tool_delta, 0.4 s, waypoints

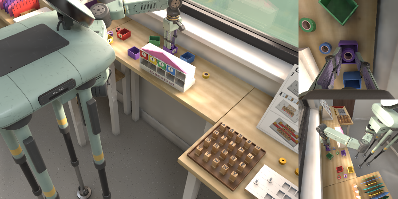R 134 904 1320, 0 100 0, 78 0 63, 34. Base. Camera 1862, 1 71 70, 100 -2 0

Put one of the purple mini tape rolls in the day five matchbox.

R500500502500501500523 B500500500
